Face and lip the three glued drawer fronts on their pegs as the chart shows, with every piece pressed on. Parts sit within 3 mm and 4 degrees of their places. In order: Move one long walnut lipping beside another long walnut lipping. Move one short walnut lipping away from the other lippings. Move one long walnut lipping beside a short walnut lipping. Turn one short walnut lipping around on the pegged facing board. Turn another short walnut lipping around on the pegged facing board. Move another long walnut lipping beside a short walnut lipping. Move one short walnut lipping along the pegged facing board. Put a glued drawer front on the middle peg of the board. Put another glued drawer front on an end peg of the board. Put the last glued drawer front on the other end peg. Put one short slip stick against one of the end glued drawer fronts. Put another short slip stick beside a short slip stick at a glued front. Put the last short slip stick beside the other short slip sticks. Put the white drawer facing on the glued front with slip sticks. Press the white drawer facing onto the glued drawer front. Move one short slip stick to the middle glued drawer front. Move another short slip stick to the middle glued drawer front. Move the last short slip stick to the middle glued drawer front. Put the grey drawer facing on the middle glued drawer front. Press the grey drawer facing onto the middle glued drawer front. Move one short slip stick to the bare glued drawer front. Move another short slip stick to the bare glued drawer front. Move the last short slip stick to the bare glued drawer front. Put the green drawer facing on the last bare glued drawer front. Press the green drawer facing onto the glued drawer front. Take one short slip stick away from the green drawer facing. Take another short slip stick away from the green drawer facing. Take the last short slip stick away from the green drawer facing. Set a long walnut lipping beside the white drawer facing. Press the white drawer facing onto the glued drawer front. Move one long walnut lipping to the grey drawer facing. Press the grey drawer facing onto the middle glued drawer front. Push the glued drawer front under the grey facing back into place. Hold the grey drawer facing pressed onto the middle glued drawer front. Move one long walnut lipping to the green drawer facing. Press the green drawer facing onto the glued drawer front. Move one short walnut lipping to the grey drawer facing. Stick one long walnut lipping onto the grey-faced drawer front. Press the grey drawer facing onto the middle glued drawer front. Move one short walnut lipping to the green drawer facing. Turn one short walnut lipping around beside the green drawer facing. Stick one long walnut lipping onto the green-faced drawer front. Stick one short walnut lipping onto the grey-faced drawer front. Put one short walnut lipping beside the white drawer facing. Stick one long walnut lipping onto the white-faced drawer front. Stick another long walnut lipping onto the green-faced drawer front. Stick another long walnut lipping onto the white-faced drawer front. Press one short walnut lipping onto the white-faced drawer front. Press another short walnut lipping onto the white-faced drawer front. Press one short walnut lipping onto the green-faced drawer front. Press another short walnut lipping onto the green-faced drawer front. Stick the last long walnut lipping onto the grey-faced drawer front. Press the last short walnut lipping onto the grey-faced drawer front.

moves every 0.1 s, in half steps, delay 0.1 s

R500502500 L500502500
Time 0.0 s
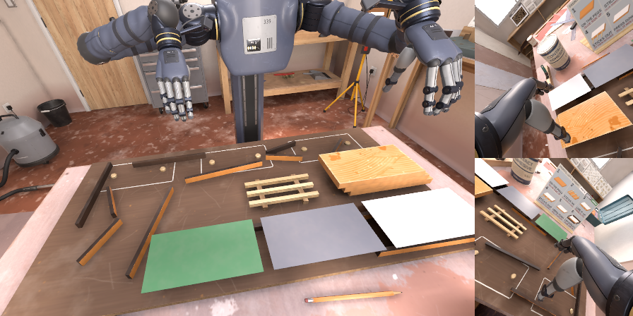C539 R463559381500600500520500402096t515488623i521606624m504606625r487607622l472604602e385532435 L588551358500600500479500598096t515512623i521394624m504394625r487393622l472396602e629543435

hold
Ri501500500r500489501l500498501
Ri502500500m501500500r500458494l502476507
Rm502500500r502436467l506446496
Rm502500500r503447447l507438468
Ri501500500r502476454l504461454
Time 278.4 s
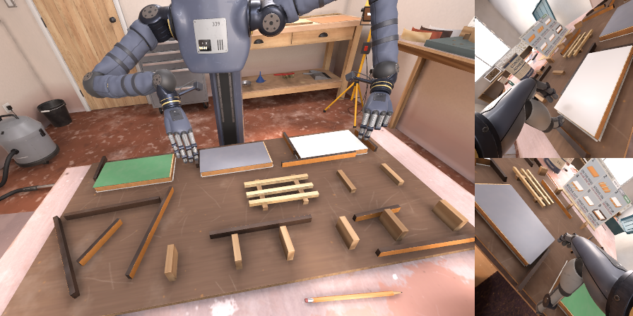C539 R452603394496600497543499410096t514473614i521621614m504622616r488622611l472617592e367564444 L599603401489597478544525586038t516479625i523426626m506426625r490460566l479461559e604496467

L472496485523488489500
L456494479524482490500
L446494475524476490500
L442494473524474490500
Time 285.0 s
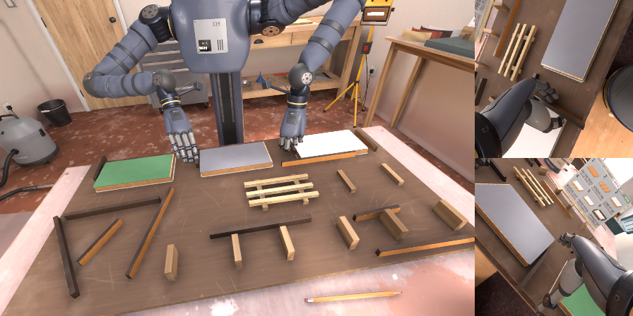C539 R452603394496600497543499410096t514473614i521621614m504622616r488622611l472617592e367564444 L537608405517590540537457582039t515480625i524427626m506426625r490460566l479461559e583493432

L520470490500488500500
L539486479500478500500
L552498470500470500500
L559502467500466500500
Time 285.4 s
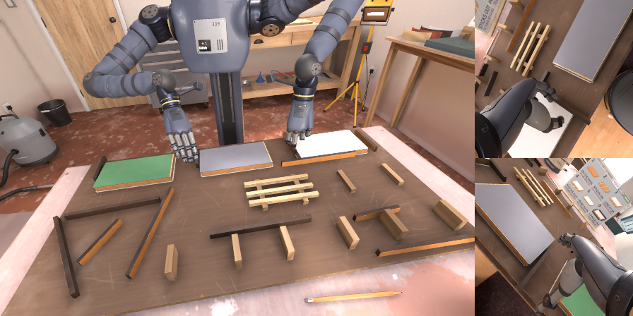C539 R452603394496600497544499410096t514473614i521621614m504622616r488622611l472617592e367564444 L543602402512590541527457586039t515480625i524427626m506426625r490460566l479461559e586490437

L559502467500466500500
L558502469500466500500e512502516
L557502470499468498500e511502514
L555502471499468498500e513506514
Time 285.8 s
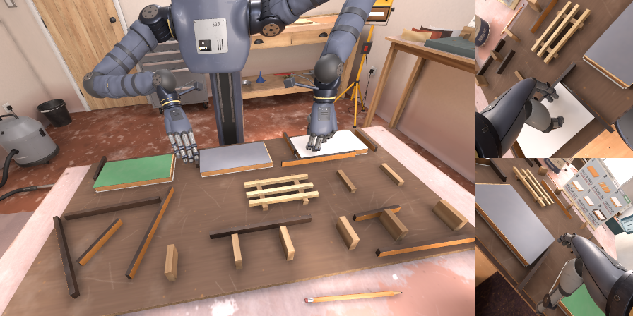C539 R452603394496600497543499410096t514473614i521621614m504622616r488622611l472617592e367564444 L557602395500590543501457590039t515480625i524427626m506426625r490460566l479461559e591492442

L544502476500474500500e510504511
L531502482500482500500
L517502489
L506502495499496498500
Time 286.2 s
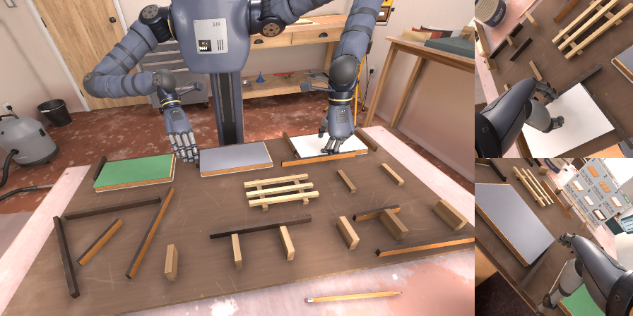C539 R452603394496600497543499410096t514473614i521621614m504622616r488622611l472617592e367564444 L564602390493590542488457590039t515480625i524427626m506426625r490460566l479461559e593493443

L502502499
hold
hold
hold
L506504513493500499500
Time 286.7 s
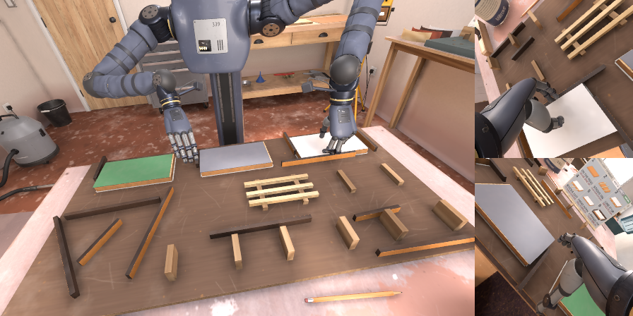C539 R452603394496600497543499410096t514473614i521621614m504622616r488622611l472617592e367564444 L564602390494591542487457590039t515480625i524427626m506426625r490460566l479461559e592493443

L510506526483500497500
L517508540473500495500
L522510549469500495500
L521510552467500496500
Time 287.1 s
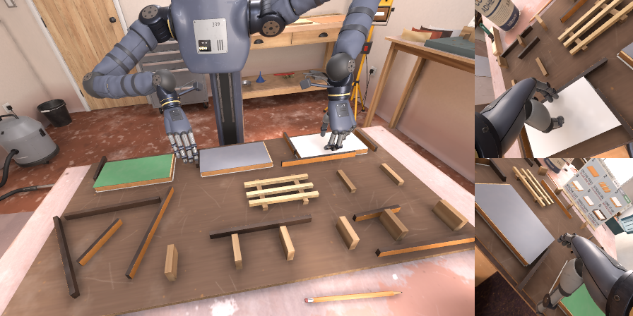C539 R452603394496600497544499410096t514473614i521621614m504622616r488622611l472617592e367564444 L567603396496596528486471595039t515480625i524427626m506426625r490460566l479461559e596491449

L517512548469500495500
L510516535476502496500
L506518522483502497500
L503514510
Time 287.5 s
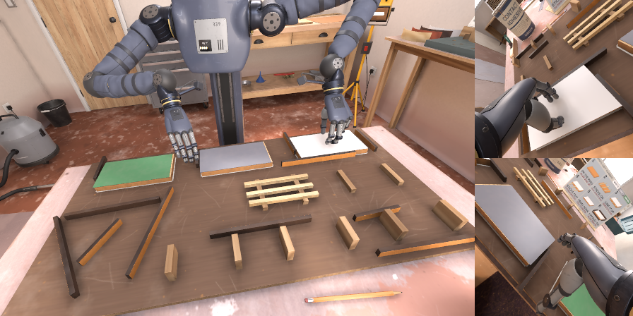C539 R452603394496600497544499410096t514473614i521621614m504622616r488622611l472617592e367564444 L570605405498600508486492599039t515480625i524427626m506426625r490460566l479461559e607502469

hold
L502506499
L500510500
L500514500
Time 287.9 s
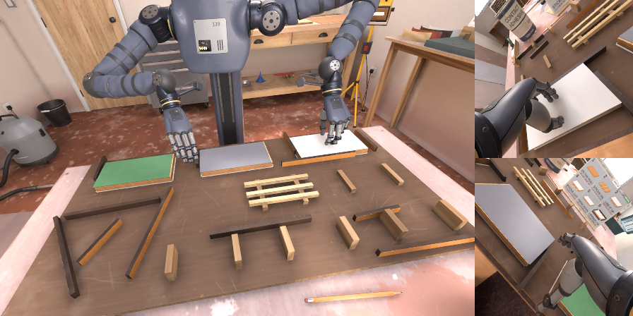C539 R452603394496600497543499410096t514473614i521621614m504622616r488622611l472617592e367564444 L571607405499600506486494599039t515480625i524427626m506426625r490460566l479461559e608504471

L502514499
L503514501i499499500
L503512501m500499500
L505498502i499498501
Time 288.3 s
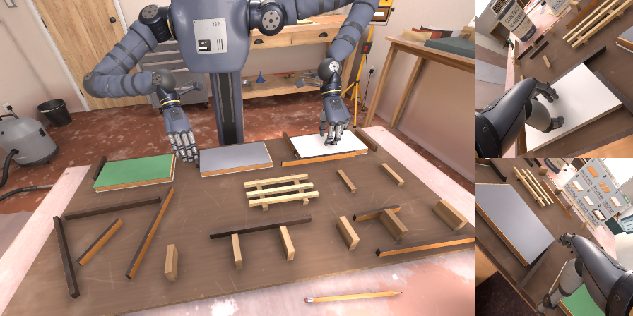C539 R452603394496600497543499410096t514473614i521621614m504622616r488622611l472617592e367564444 L570607405499600505486495599038t515480625i524428625m506427625r490460566l479461559e609506471

L515486504
L538486506i500499500
L561494510
L570498511
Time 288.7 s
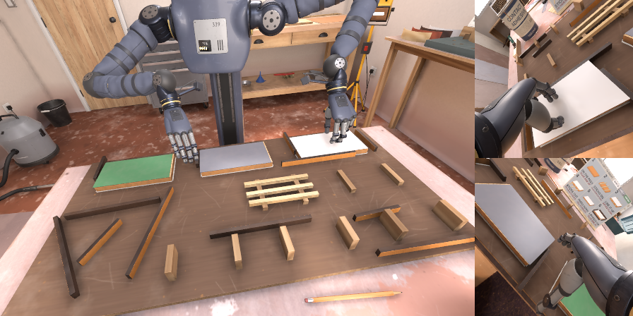C539 R452603394496600497543499410096t514473614i521621614m504622616r488622611l472617592e367564444 L576605406499600506486494599039t515480625i523426626m506426625r490460566l479461559e607500472

L566502508
L545512505
L520518504
L505520502
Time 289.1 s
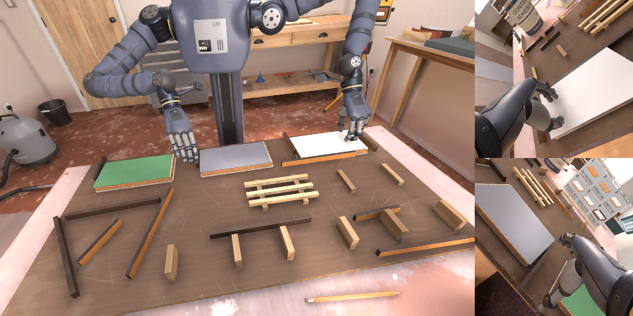C539 R452603394496600497544499410096t514473614i521621614m504622616r488622611l472617592e367564444 L588606408499600506486494599039t515480625i523426625m506426625r490460566l479461559e606495475

L502518499
L500514500
L498510501
L494498501i501499501
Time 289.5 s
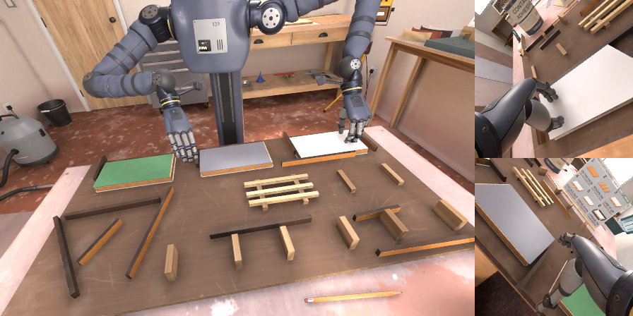C539 R452603394496600497543499410096t514473614i521621614m504622616r488622611l472617592e367564444 L588607408499600505486495599038t515480625i523427625m506426625r490460566l479461559e607498476

L484486499
L454484493e491484486
L422494491e500510478
L403502487e510540475
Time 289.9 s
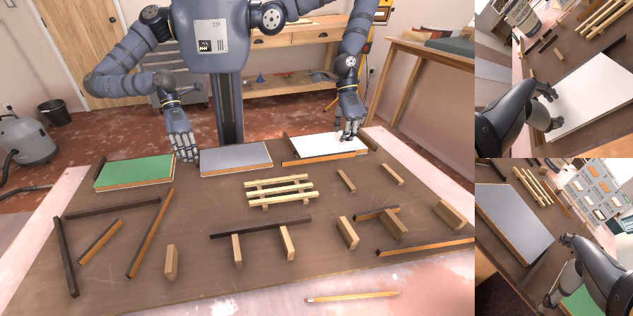C539 R452603394496600497543499410096t514473614i521621614m504622616r488622611l472617592e367564444 L581605407499600506486494599039t515480625i524426626m506426625r490460566l479461559e606496474

L396504484e518568478
L409504487
L426502489
L443506492
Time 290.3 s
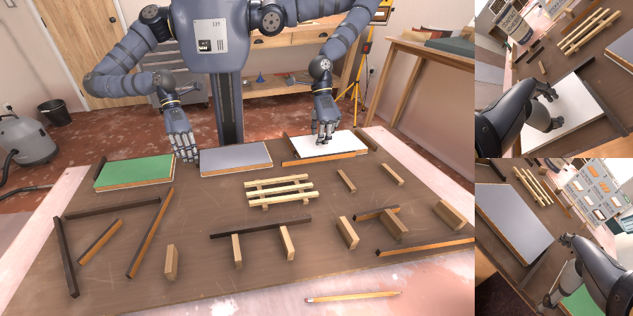C539 R452603394496600497543499410096t514473614i521621614m504622616r488622611l472617592e367564444 L560605404499600506486494599039t515480625i524426626m506426625r490460566l479461559e609510470

L462512496
L480518496e497598526
L494520496e494558516
L499518498e496524506
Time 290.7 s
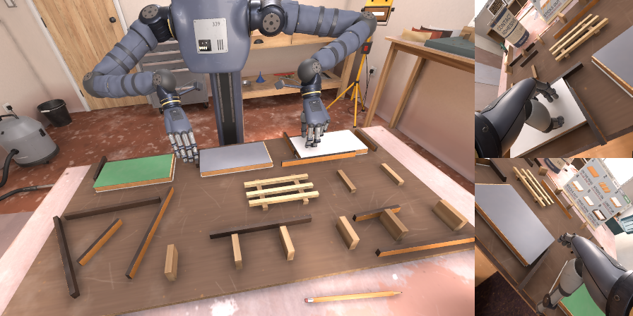C539 R452603394496600497544499410096t514473614i521621614m504622616r488622611l472617592e367564444 L553607403499600506486494599039t515480625i524426626m506426625r490460566l479461559e611537475

Li500499500
Li500498500
L501514502
hold
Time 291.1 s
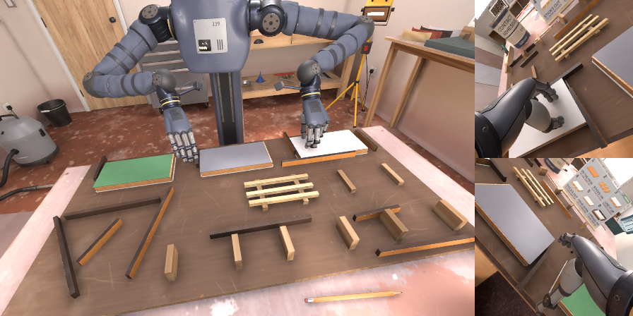C539 R452603394496600497544499410096t514473614i521621614m504622616r488622611l472617592e367564444 L553607402499600505486495599038t515480625i524428625m506426625r490460566l479461559e610540476

Li500497501
hold
L502504504i500496501m500499501
L502484504i501496501
L502458499
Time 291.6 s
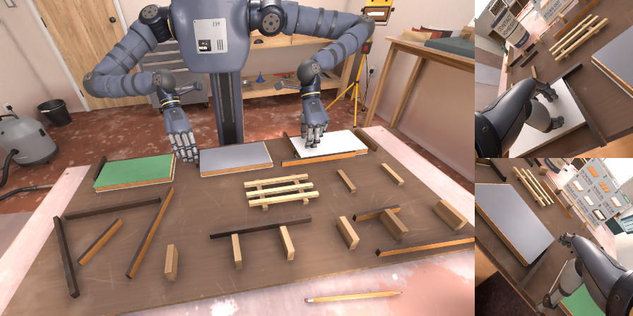C539 R452603394496600497543499410096t514473614i521621614m504622616r488622611l472617592e367564444 L553607403499600505486495599040t515480625i523425626m506426625r490460566l479461559e610540476

L499434498i500501500m500501500e499366465
L498420501e486344471
L500408500e477348493
L500412500e475376512
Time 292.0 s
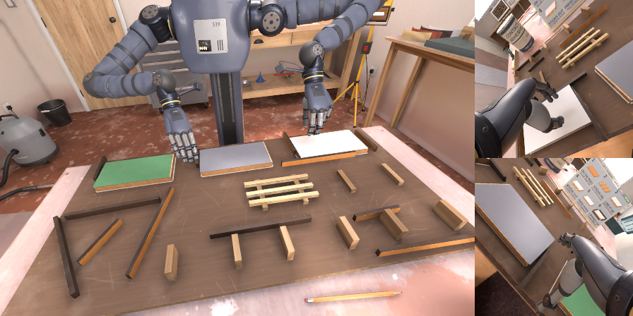C539 R452603394496600497543499410096t514473614i521621614m504622616r488622611l472617592e367564444 L553592403499600506486494599039t515480625i524425626m506426626r490460566l479461559e610515471

L500430500e478414519
L503456501500500500500e481444516
L502482499
hold
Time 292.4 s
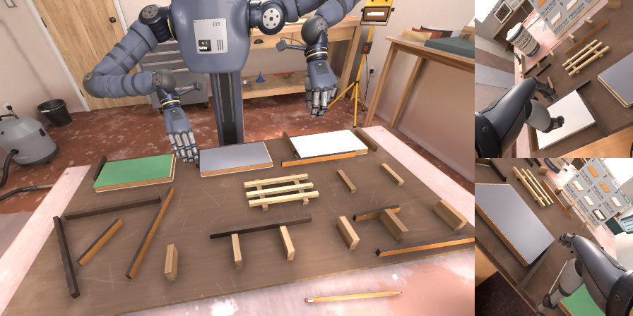C539 R452603394496600497543499410096t514473614i521621614m504622616r488622611l472617592e367564444 L553578403499600505486495599039t515480625i524426626m506426626r490460566l479461559e606496473

hold
hold
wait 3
L504502498500498500500
L508502498498496501500e505506511
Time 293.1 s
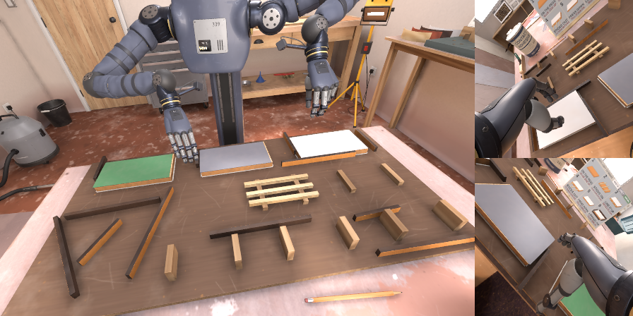C539 R452603394496600497544499410096t514473614i521621614m504622616r488622611l472617592e367564444 L553578403499600506486494599039t515480625i524426626m506426626r490460566l479461559e605495474

L512502497497494504500e508514516
L513504496497492504500e507516514
L517506494499492503500e510522515
L517506494497490504500e511530519
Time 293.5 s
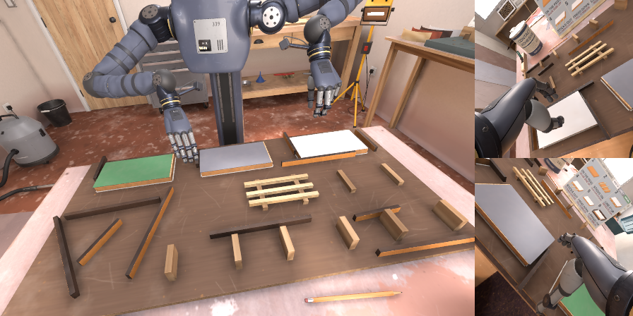C539 R452603394496600497544499410096t514473614i521621614m504622616r488622611l472617592e367564444 L555578402497600504481496598039t515480625i524426626m506426626r490460566l479461559e607498476

L514506493498490505500e513536518
L512510492499490507500e513540514
L509512491499492507500e512544510
L504514489498492505500e512548505
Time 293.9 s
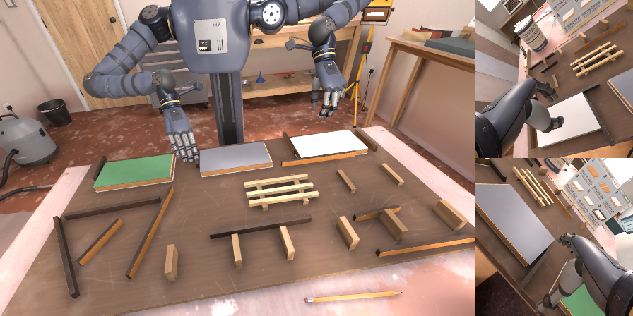C539 R452603394496600497543499410096t514473614i521621614m504622616r488622611l472617592e367564444 L558579401493600502475496597039t515480625i524426626m506426626r490460566l479461559e610506479

L496514487499494507500e507550496
L488514484501496506500e508552489
L482514482500498504500e504550480
L479512479500500504500e501544475
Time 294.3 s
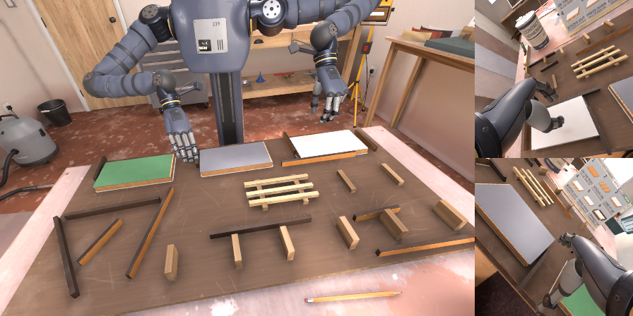C539 R452603394496600497544499410096t514473614i521621614m504622616r488622611l472617592e367564445 L557581398487599501470495595039t515480625i524426626m506426626r490460566l479461559e612517478

L473510477499504503500
L468508476500506500500
L466506476500506500500e492534455
L466502476499508498500e492522455
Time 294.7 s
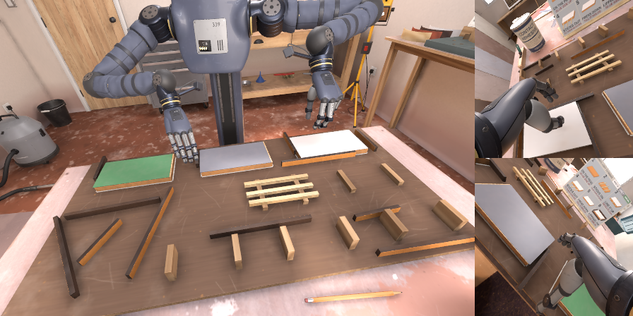C539 R452603394496600497543499410096t514473614i521621614m504622616r488622611l472617592e367564445 L551583392485599502473494596039t515480625i524426626m506426626r490460566l479461559e610529469

Re497500499 L468496476499508494500e488508452
L469494477499508494500e489502454
L473492477498508492500e489498459
L477492480497508490500e487496460
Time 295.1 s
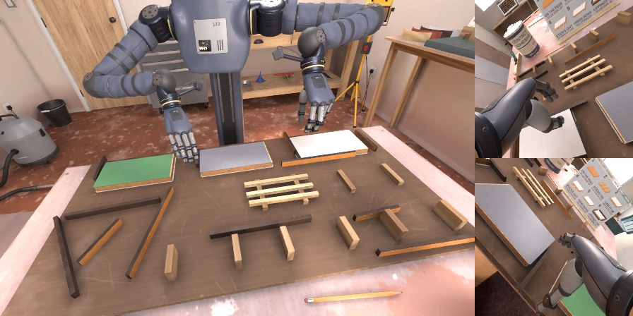C539 R452603394496600497543499410096t514473614i521621614m504622616r488622611l472617592e367564444 L544582388489599502478495597039t515480625i524426626m506426626r490460566l479461559e608530462

L480490481498508492500e487492464
L483492484498506492500e486490467
L487492486498504492500e489490472
L490492489496504493500e493490481
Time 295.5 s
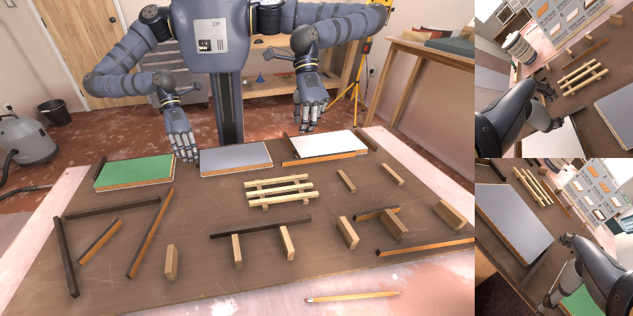C539 R452603394496600497543499410096t514473614i521621614m504622616r488622611l472617592e367564444 L540580384496600501483498599039t515480625i524426626m506426626r490460566l479461559e606529453

L494494492497504495500e493490486
L497498495e496492491
hold
L500502500500500500500
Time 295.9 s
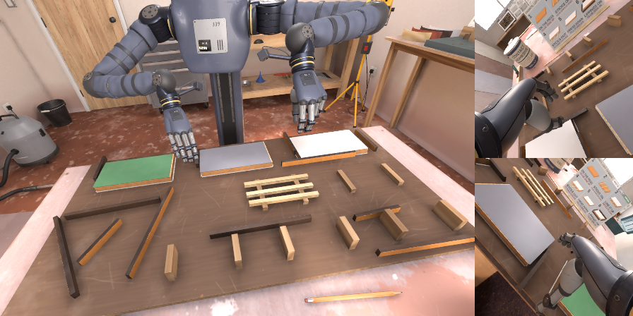C539 R452603394496600497543499410096t514473614i521621614m504622616r488622611l472617592e367564444 L539578382500600500486500599039t515480625i524426626m506426626r490460566l479461559e604527450

hold
hold
hold
R481492502500502500500 L500522500t500496499i500503499m500502499
R460482504500504500500 L500546500t501487497i500508498m500507498r500500498l500500499
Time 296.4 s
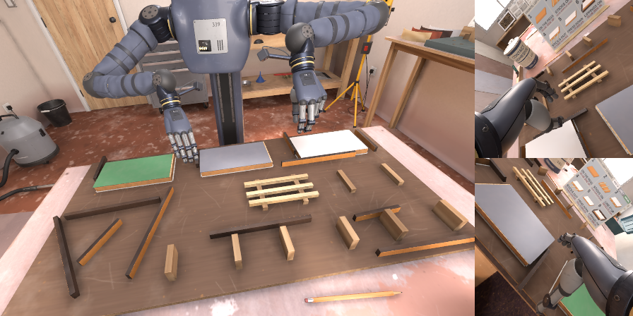C539 R450602394496600497543499410096t514473614i521621614m504622616r488622611l472617592e366563445 L539580382500600500486500599038t515480624i524426626m506427625r490460566l479461559e604528450

R437472508502506499500 L498566501t500495499i500503499m500502499r499500500l500501500
R423466511501508497500 L498578501t501487497i499507499m500506498r500500498l500500498
R417464512501508497500 L500584500t500502501i500499501m500500501r500500501l500500501
R414464511502508499500 L502580499t501493499i500504500m500505500r500499498l500500499
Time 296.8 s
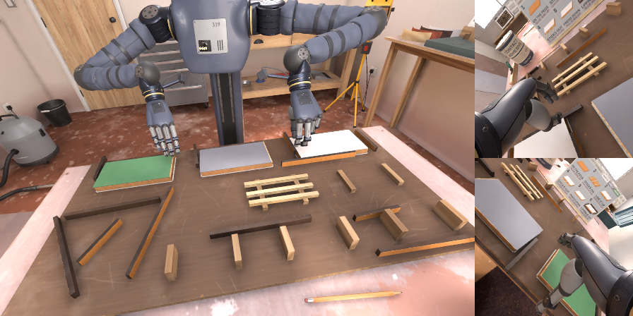C539 R437596396497600498539499408096t514473614i521621614m504622616r488622611l472617592e357559452 L539593382500600500486500599022t516469622i523432624m506432624r490460565l479461558e603531449

R411466510502508499500 L500568500t499508502i501497501m500498502r500500501l500500501
R410470511502508499500e447444568 L500550500r500500501
R409474513501510497500 L500526500
R409476513501510497500 L500508500499500498500
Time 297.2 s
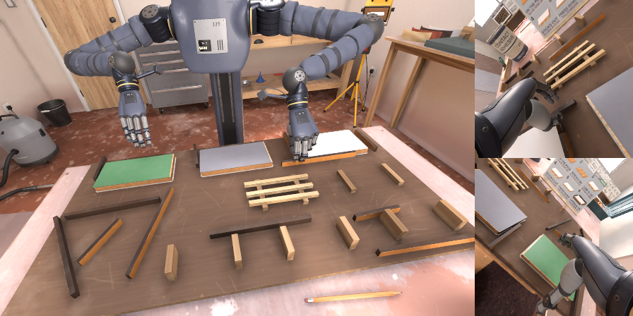C539 R417588398498600499533499406096t514473614i521621614m504622616r488622611l472617592e345549466 L539606382500600500486500599028t515474624i524431625m506431625r490460566l478461559e602536447

R410480512502508499500
R416482510502508499500
R432488506502508499500
R451494504
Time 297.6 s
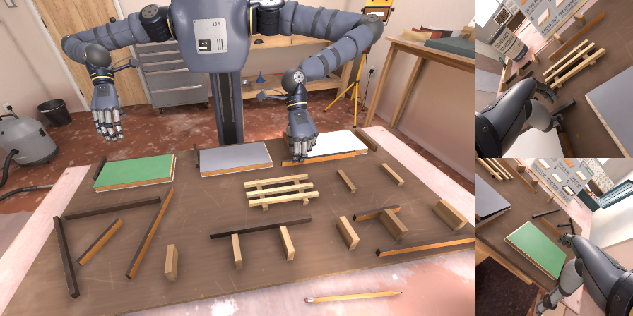C539 R398584401499600499527500404096t514473614i521621614m504622616r488622611l472617592e338538482 L538606382501600500486500599031t515476624i524430625m506431626r490460566l478461559e602536447

R475498503500502500500
R491500500 L502504499
hold
hold
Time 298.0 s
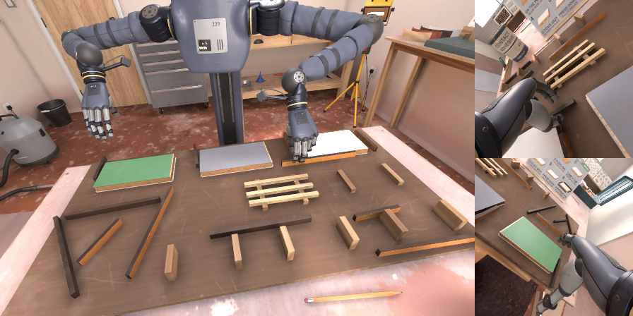C539 R393583401500600500525500403096t514473614i521621614m504622616r488622611l472617592e336535487 L539606382501600500486500599031t515476624i524430625m506431626r490460566l478461559e602536447

hold
L502512499501498502500t500496500i500504500m500505500
L502524499501496502500t500495500i500505500
L502528499i500505500m500506500
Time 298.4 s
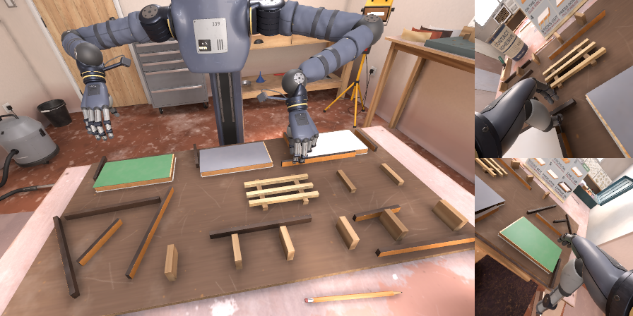C539 R393583401499600500525500403096t514473614i521621614m504622616r488622611l472617592e336535487 L539608382500600500484500599025t515473624i524433625m506434626r490460566l478461559e601537447

L502524499t500496500i500505500m500506500
L502514499t500497500i500505500m500506500
Lt500497500i500505500m500506500
Lt500497500i500505500m500505500
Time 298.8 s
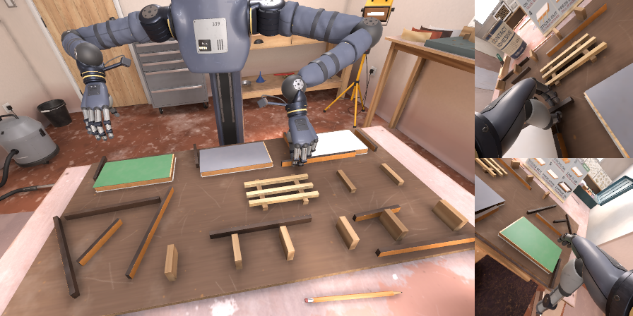C539 R393583401499600500525500403096t514473614i521621614m504622616r488622611l472617592e336535487 L539611382500600500484500599015t515470624i524438625m506440626r490460566l478461559e601538446

L500504500t500496500i500505500
Lt500496500m500501499
Lt500496500m500500499
L501502502t500499500m500503499
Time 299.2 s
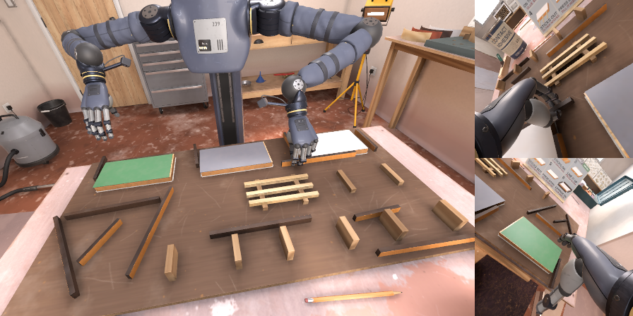C539 R393583401499600500525500403096t514473614i521621614m504622616r488622611l472617592e336535487 L539611381500600500484500599008t515466624i524443626m506442626r490460566l478461559e601538446

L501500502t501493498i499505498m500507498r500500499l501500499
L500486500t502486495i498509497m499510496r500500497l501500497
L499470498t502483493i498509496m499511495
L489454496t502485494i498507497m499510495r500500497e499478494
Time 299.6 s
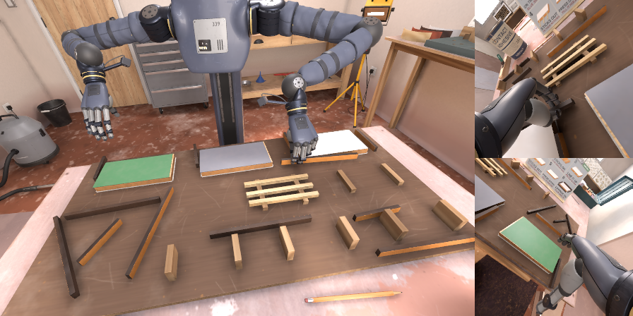C539 R393583401499600500525500403096t514473614i521621614m504622616r488622611l472617592e336535487 L539609382500600500484500599005t515465624i524445625m506443626r490460564l479461558e601538447

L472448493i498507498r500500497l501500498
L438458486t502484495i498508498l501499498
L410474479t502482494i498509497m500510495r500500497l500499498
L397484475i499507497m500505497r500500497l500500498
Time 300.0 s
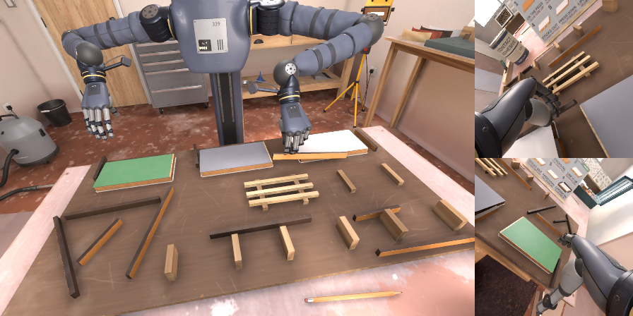C539 R394583401499600500525500403096t514473614i521621614m504622616r488622611l472617592e336535487 L529599380500600500484500599000t516457621i523448624m506450623r490460561l479460555e599535441

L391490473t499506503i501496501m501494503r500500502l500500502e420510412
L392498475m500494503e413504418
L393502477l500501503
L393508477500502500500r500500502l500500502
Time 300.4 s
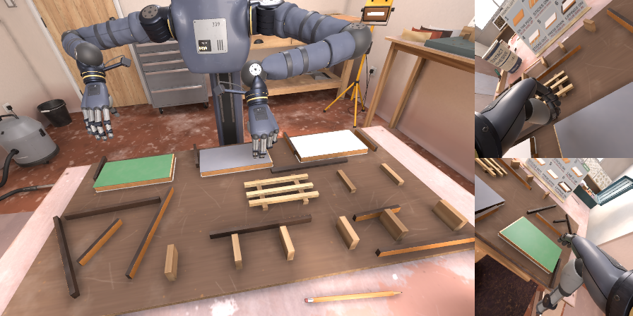C539 R393583401499600500525500403096t514473614i521621614m504622616r488622611l472617592e336535487 L506597374500600500484500599001t515461624i523445625m506445625r490460562l479460556e582538423

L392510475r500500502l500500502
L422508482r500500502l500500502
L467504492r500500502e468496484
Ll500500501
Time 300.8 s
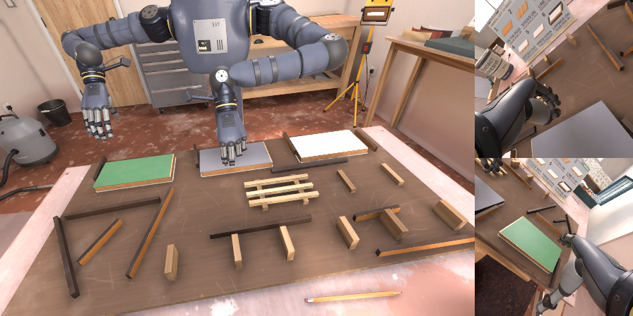C539 R393583401499600500525500403096t514473614i521621614m504622616r488622611l472617592e336535487 L486598370500600501485499599003t515462624i524444625m506444625r490460565l479461558e562541412

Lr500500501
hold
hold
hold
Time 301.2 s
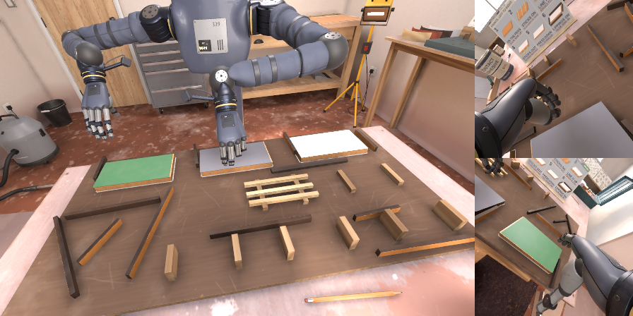C539 R393583401499600500525500403096t514473614i521621614m504622616r488622611l472617592e336535487 L487598369500600500485500599003t515462624i524444625m506444625r490460566l478461559e562541411

B503500509
B507500526
R505502496 B512500544
L508506494 B515501554
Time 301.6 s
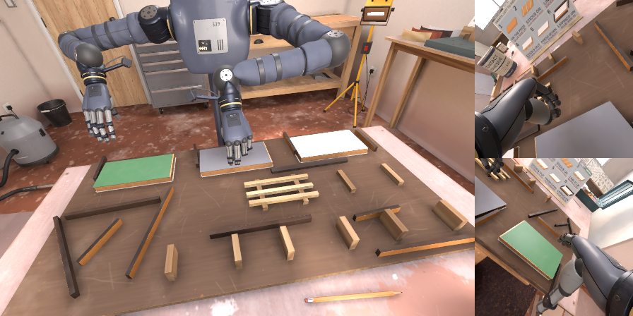C539 R398583396500600499530499405096t514473614i521621614m504622616r488622611l472617592e337535481 L493597369500600500480500598003t515462624i524444625m506444625r490460566l478461559e565541413

R511504490 B516501558
B515501553
B512501541
B507500525
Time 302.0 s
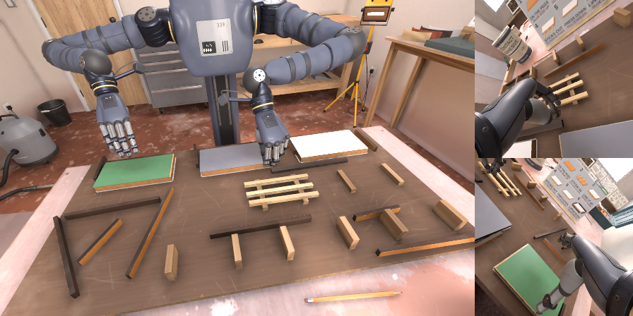C539 R420583376499600500545500411096t514473614i521621614m504622616r488622611l472617592e344536450 L518598366500600501464499593003t515462624i524444625m506444625r490460566l478461559e581541423

L488498503
R484502508
R491502504
L504504498
